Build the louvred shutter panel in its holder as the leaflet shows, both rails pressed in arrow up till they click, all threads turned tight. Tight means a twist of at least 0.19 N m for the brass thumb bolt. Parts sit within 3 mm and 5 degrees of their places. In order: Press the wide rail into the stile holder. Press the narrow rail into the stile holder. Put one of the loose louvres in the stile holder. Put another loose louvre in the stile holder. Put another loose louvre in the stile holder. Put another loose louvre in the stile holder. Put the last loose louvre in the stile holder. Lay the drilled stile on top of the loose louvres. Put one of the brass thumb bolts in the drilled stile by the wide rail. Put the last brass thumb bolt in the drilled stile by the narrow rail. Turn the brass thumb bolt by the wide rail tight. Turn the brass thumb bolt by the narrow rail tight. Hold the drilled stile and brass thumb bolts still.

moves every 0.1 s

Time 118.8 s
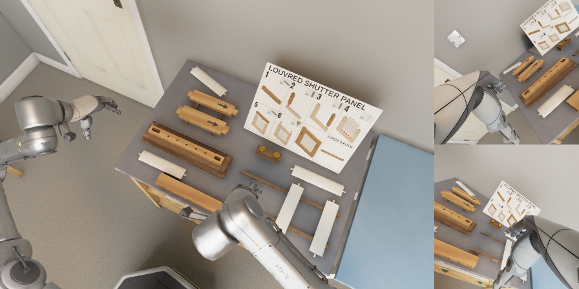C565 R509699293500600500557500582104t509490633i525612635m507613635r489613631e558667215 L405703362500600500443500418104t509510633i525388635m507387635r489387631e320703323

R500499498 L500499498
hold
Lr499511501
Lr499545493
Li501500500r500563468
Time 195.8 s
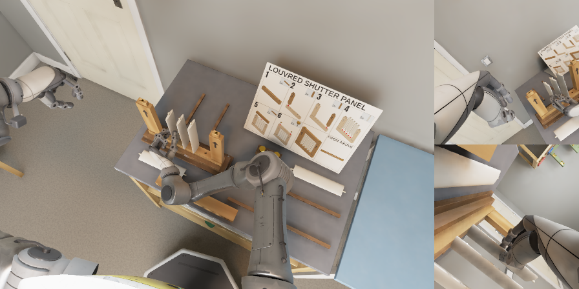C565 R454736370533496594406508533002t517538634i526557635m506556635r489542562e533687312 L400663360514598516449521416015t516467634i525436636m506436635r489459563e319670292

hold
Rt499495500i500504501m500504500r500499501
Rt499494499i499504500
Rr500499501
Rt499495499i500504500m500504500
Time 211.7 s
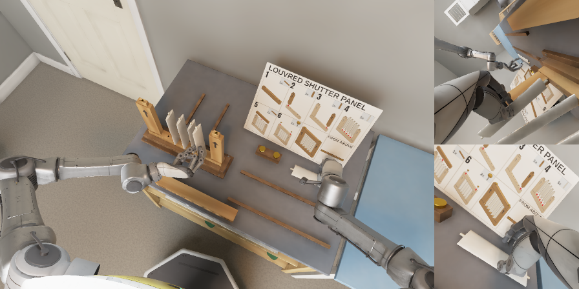C565 R593763337503600504545496589042t514522634i525579635m506580635r489543572e613675238 L479729350557500582418500557002t516462635i525443635m507445636r489459563e348702317

L504503504506498502500
L508506510511496505500
L507506510508497504500
L504504508
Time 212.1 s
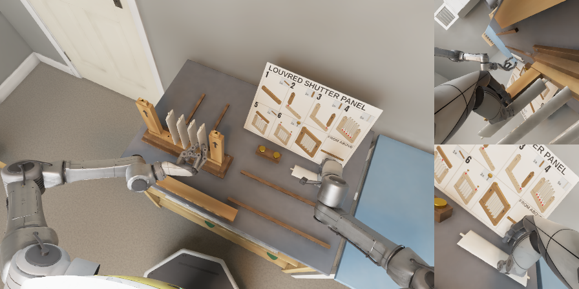C565 R593763337503600504545496589042t514522634i525579635m506580635r489543572e613675238 L482731353554494584416490554002t516462635i525443635m507445636r489459563e351707316

hold
L500500501
hold
hold
L499500500
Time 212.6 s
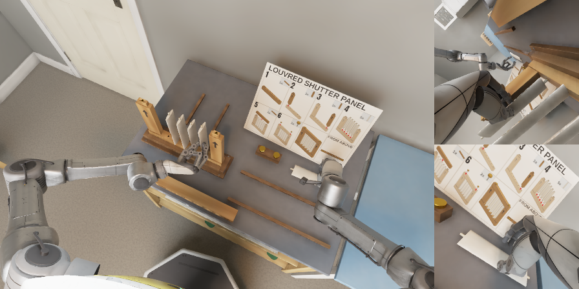C565 R593763336503600504545496589042t514522634i525579635m506580635r489543572e613675238 L483732355554494584416490553002t516462635i525443635m507445636r489459563e352707317

L499501500
L499502500
L499504499
L499505499
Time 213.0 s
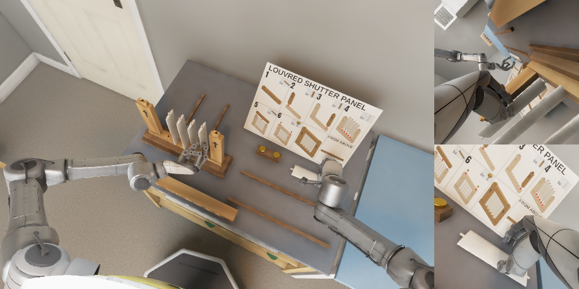C565 R593763337503600504545496589042t514522634i525579635m506580635r489543572e613675238 L482734355554494584416490553002t516462635i525443635m507445636r489459563e353707317

L500505499
L500504499
L499502499
L499501499
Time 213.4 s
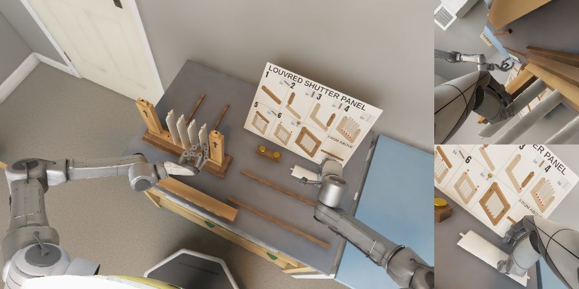C565 R593763337503600504545496589042t514522634i525579635m506580635r489543572e613675238 L483736355554494584416490553002t516462635i525443635m507445636r489459563e353707317

hold
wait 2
Lt499506499i499496500m500496500
Lt499505499
Lt499505499
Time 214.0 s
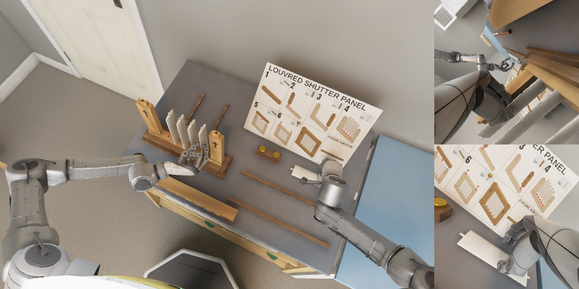C565 R593763336503600504545496589042t514522634i525579635m506580635r489543572e613675238 L483736355554494584416490553006t516464634i524441635m507443636r489459563e353707317

Lt499506500i500497500m500496500r500501500
Lt500502501i501498500
Lt500500501
Lt500498501m500499500
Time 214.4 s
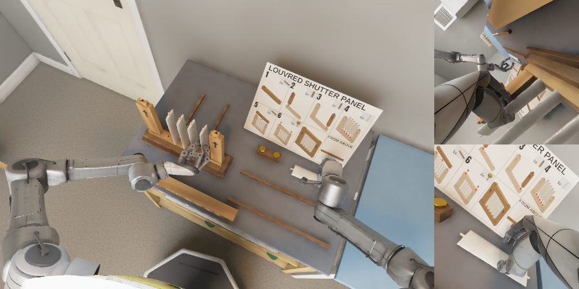C565 R593763337503600504545496589042t514522634i525579635m506580635r489543572e613675238 L483736355554494584416490553015t515469634i524437635m507439636r489459563e353707317

Lt500498500m500499500
hold
hold
R500505501500499501500 L495499492
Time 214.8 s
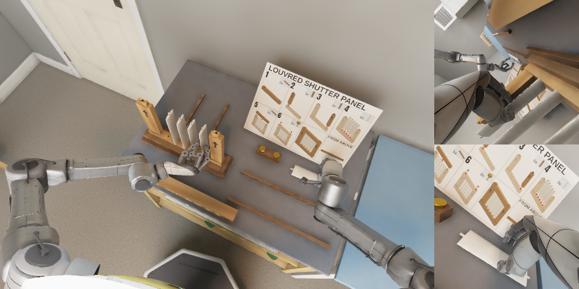C565 R593763337503600504545496589042t514522634i525579635m506580635r489543572e613675238 L483736355554494584416490553014t516467634i525437635m507437636r489459563e353707317

R501511502 L491499484
R500511501 L488499478
R500509500 L488500477
R499507499 L491500485
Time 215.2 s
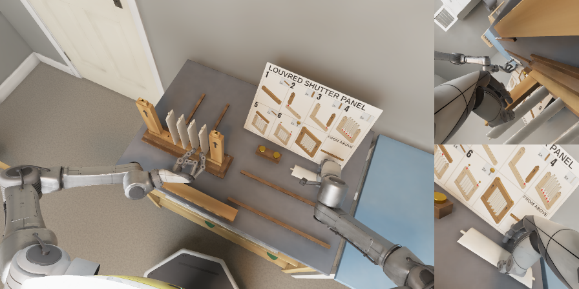C565 R594768337501600504544496590042t514522634i525579635m506580635r489543572e612678239 L478736347554494584416490553014t516467634i525437635m507437636r489459563e348709312

R499506498
R499505498 L500499499501500500500
R499503498
R499502498
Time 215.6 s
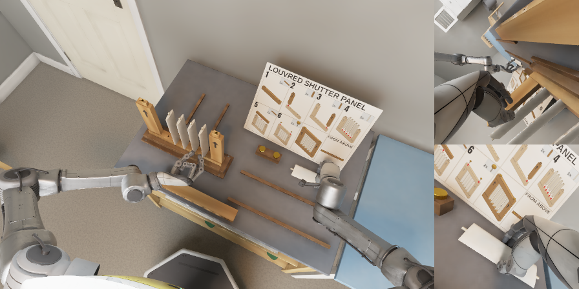C565 R593770337502600504544496590042t514521634i525579635m506580635r489543572e612680239 L477736346554494584416489553014t516467634i525437635m507437636r489459563e347709311

hold
Rt500501500
hold
Ri500493500m500492500
Ri502493501m501492501
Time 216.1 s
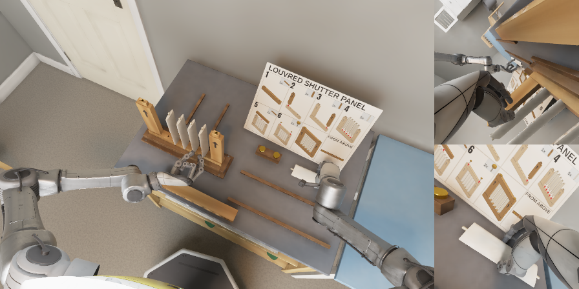C565 R593770337501600503544496590038t514521634i525576636m506576635r489543572e612680239 L477736346554494584416490553014t516467634i525437635m507437636r489459563e347709311

Ri500486497m500487496
Ri499485496m500486495
Ri498486496m499486494
Ri498486494m499487493
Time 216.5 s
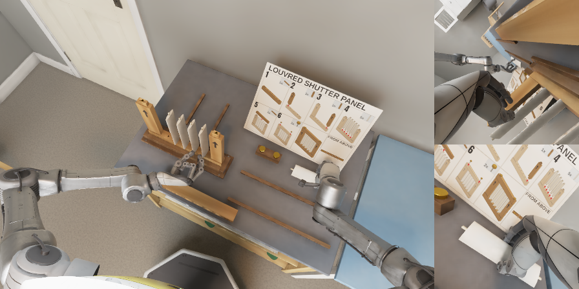C565 R593770337501600503544496590024t514520634i525559632m506560630r489543572e612680239 L477736346554494584416490553014t516467634i525437635m507437636r489459563e347709311

Ri498487493m499487492
Ri498488495m499488493
Ri498492497m500491496
Ri499496499m500496500
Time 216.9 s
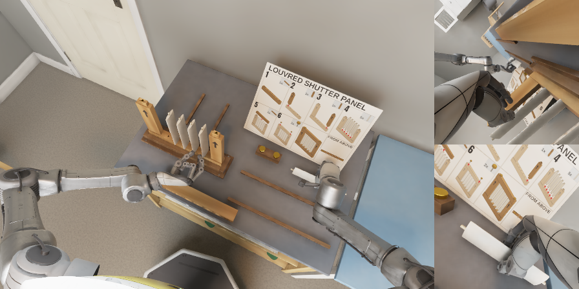C565 R593770337501600503544496590010t514520634i522545626m505546622r489543572e611680239 L477736346554494584416490553014t516467634i525437635m507437636r489459563e347709311

Ri500500501m500500502
Rm500502502
Ri500501501m500502502
hold
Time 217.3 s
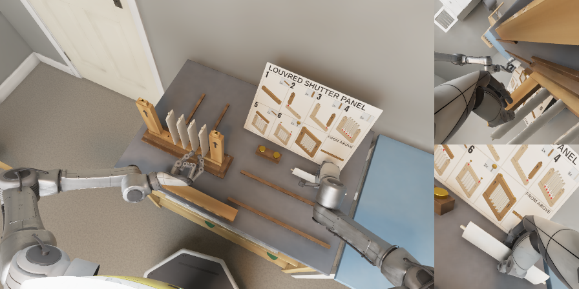C565 R593770337501600503544496590011t514520634i522546627m505547625r489543572e612680239 L477736346554494584416490553014t516467634i525437635m507437636r489459563e347709311

R499496498
R499489497e502491499
R498484497e502489500
R498483497e502490498
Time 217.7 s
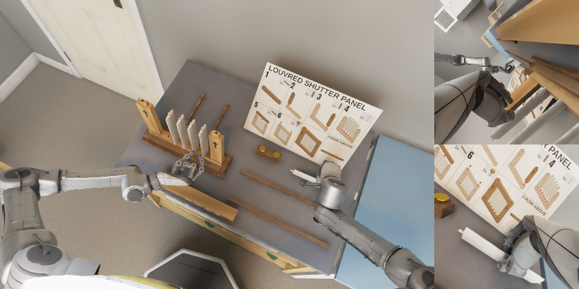C565 R593767336502600504544496589010t514522634i522546627m505548625r489543572e612677238 L477736346554494584416489553014t516467634i525437635m507437636r489459563e347710311

R499487497e501492500
hold
hold
hold
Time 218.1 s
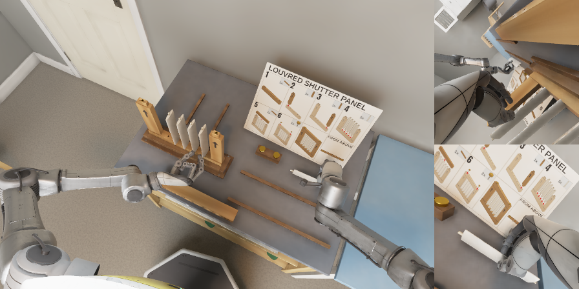C565 R593764336502600504544496589009t514522634i522546627m505548625r489543572e613674237 L477736346554494584416490553014t516467634i525437635m507437636r489459563e347709311

hold
Rt501508500i503516508m502513510 L495494494
Rt502511500i503514508m502511510 L490487490499499499500
R499498499t502511500i503510506m502507507 L487477491494497497500
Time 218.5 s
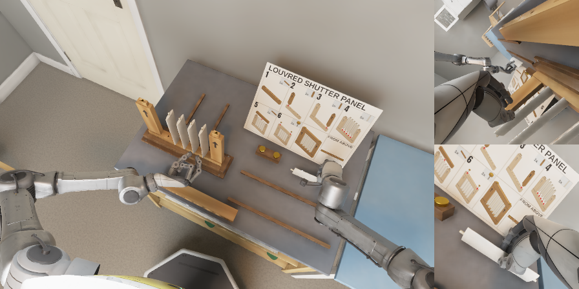C565 R593764336502600504544496590013t515530634i525560635m507559635r489543572e613674237 L475732344553495585415491552014t516467634i525437635m507437636r489459563e345709309

Rt501508500i501500501m501498501 L485466496490495495500
Rt501506500i500496500m500496500 L486456505487494493500e487484498
Rt501506500i500496500 L487450514485493491500e490472510
R499498500t500501500i500496500m499500500 L488448521484492491500
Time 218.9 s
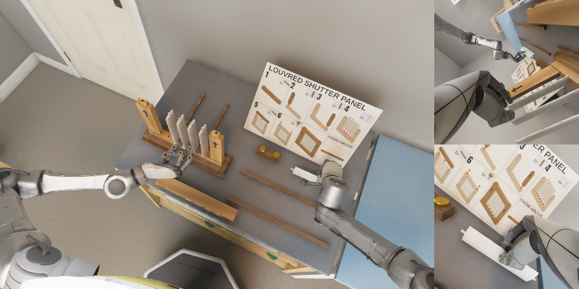C565 R593764336502600504544496590005t516536635i526557635m507557636r489543572e613674237 L469714348545509589411511544014t516467634i525437635m507437636r489459563e339702308

R498496500t501506498i500499499m499496498r500500499 L489448524484491492500
R492492500t501513496i499497498m499493496r500500497 L488448525484491492500
R484489500501500499500t502518494i498495497m499491495 L487449526483491492500e495453514
R472486500504497496500t501517495r500500497 L486449526482491492500
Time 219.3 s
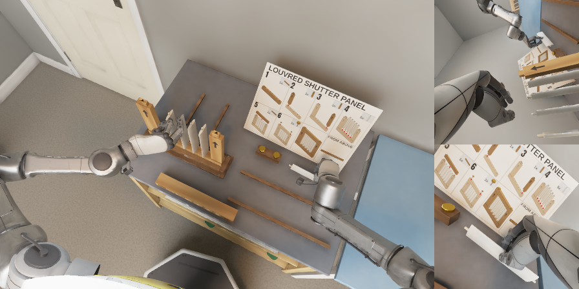C565 R588760336503600505544494590003t516538634i525557635m506556635r489543569e613674238 L463693359536528589409531527014t516467634i525437635m507437636r489459563e336683314

R462484499506493493500t501516495i498493497r500500497 L485450526482491492500
R451483497509490490500t501516495m500492496r500500497e496514508 L483451525482490493500
R443482496512487487500t501515495r500500497e494519512 L481452524481490493500
R441483496513486486500t501515495r500501497e491525516 L478453522480489493500
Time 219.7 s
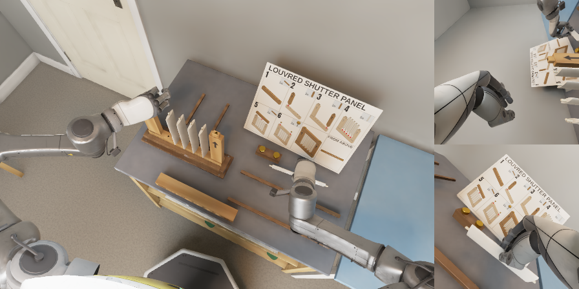C565 R567752336517596521526475593002t516538634i525557635m506556635r489543565e611679241 L455673371528551582411545503014t516467634i525437635m507437636r489459563e333660314

R440484495513487485500t500515495r500501497e487530522 L475455520479488493500
R441484495513487485500t500516494r500501497e484531525 L472458516478488493500
R441485496513487485500t500516494e480532529 L468461513478488493500
R440485496513488485500t500515494r500501498e475533533 L464465508477487494500
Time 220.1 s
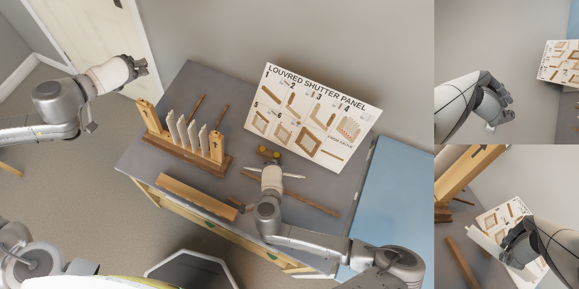C565 R542745335532584544500454589002t517538634i525557635m506556635r489545562e605692251 L442657377521573565418549471014t516467634i525437635m507437636r489459563e329639306

R440485496513488484500t500515495e471532535 L461471502477486495500
R440486496513488484500t500515495r500502499e466530537 L457478495477485495500
R441487497513489484500t500515495e463526538 L455486488478485495500
R441487498513490483500t500516495e459522540 L455494482479486496500
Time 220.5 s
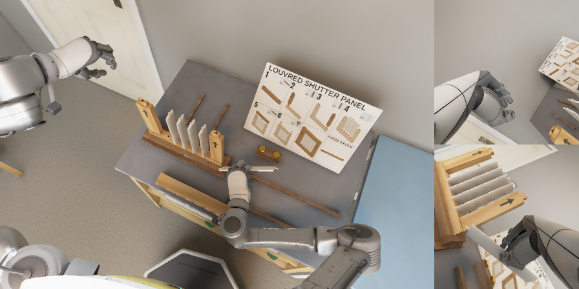C565 R520739335540567562476442578002t516538634i525557635m506555635r489546560e591705267 L426650375516588544429541443014t516467634i525437635m507437636r489459563e324628292

R441487498512490483500t499516495e457518538 L454501478480486496500
R442488498512490483500t499516495e456514536 L456510475482487497500
R443488499512490482500t499516495e456516529 L459517473484488498500
R443488500511491482500t499516495e456516523 L468522478488491499500
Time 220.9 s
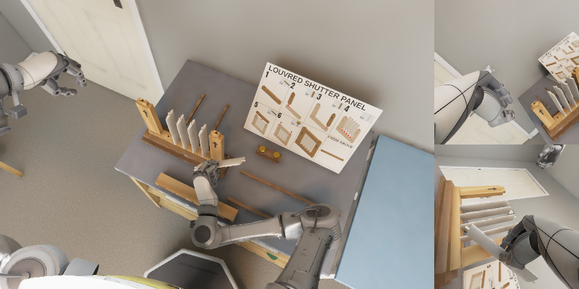C565 R494733336544542579450439561002t516538634i525557635m506555635r489547560e571713282 L406654364515596522444527421014t516467634i525437635m507437636r489459563e318627275

R444488502510491482500t499516495e456508524 L479523484493494500500
R445489504510491481500t499516494e455498528 L490520491496497500500
R445489506510492480500t499516494e455492529 L496514497
R446489508508493479500t499516494e455487527 L499507499
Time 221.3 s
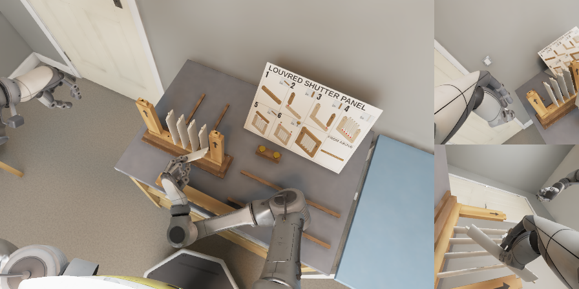C565 R466726339542512590424451543002t517538634i525557635m506555635r489547560e550714294 L400663360515598516449521417014t516467634i525437635m507437636r489459563e317628268

R447491511506493478500t498515495e457483525
R450492518503493477500t498515495e461478524
R454495525499494476500t498515495e467474522
R466501537494495477500t498516495e478471519
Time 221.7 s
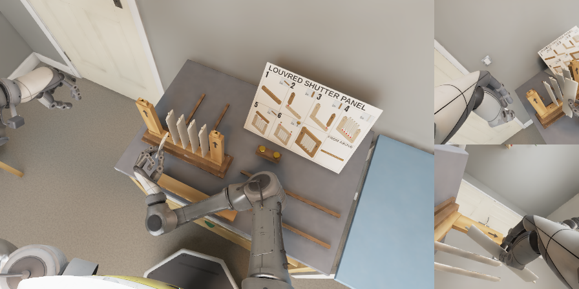C565 R444723348536495593408481534002t516538634i525557635m506555635r489547560e532706304 L399663359515598516449521417014t516467634i525437635m507437636r489459563e317628267

R480507546490496480500t498516495e489470516
R493510544490497488500t498516495e497477511
R500510536493498495500t498516495e501486506
R503509526t498516495e502493503
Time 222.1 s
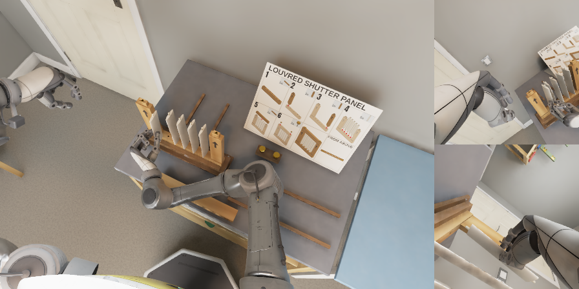C565 R440727365533498594406500533002t516538634i525557635m506555635r489547560e528697309 L400663360515598516449521417014t516467634i525437635m507437636r489459563e317628268

R503505516498499500500t497516494
R503502507t497516494
Rt497516494
Rt497515495m500493497
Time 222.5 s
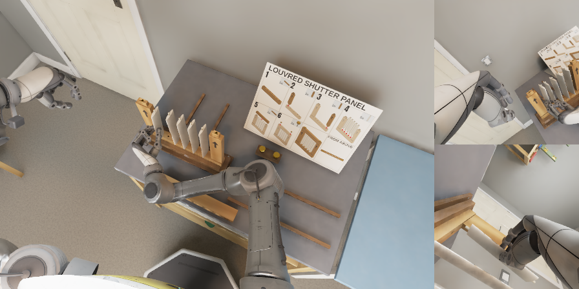C565 R441729369532500595405500532002t516538634i525557635m507555635r489547560e529696309 L399663359515598516449521417014t516467634i525437635m507437636r489459563e317628267

Rt497515495
Rt497515495
Rt497515494
R501500498t497515494 L502499498
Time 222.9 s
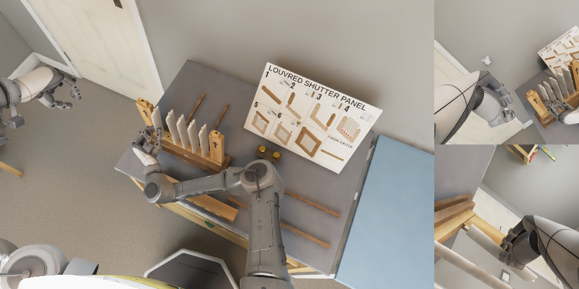C565 R441729369532500595405500532002t516538634i525557635m508556635r489547560e529696309 L399663360515598516449521417014t516467634i525437635m507437636r489459563e317628267

R502500498t496515495
R502499498t496515495
Rt496515495i499494498
Rt496516495
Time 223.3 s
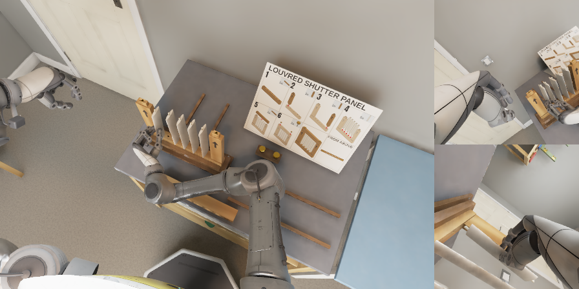C565 R441729369532500595405500532003t516538634i525557635m508556635r489547560e529696309 L400663359515598516449521417014t516467634i525437635m507437636r489459563e317628268

Rt496516495
Rr500498501
hold
hold
Rr500498501
hold
Rr500498501
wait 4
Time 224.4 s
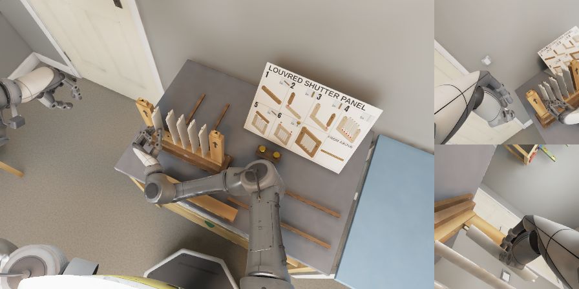C565 R441729369532500595405500532002t516538634i525557635m508556635r489542563e529696309 L400663359515598516449521417014t516467634i525437635m507437636r489459563e317628268

R504503505500501496500
R507506511500502493500
R507506512500502495500
R506504509500501498500
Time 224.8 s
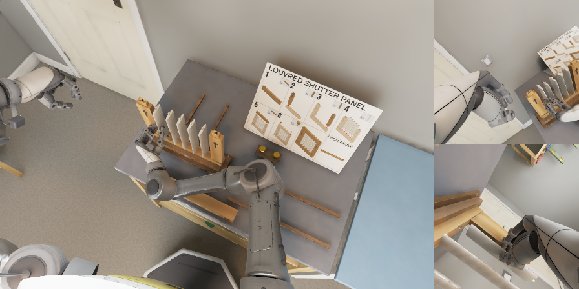C565 R443731372534498594406506534002t516538634i525557635m508556635r489542563e529696309 L400663359515598516449521417014t516467634i525437635m507437636r489459563e317628268

hold
R502499500
R501499499
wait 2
R501500499
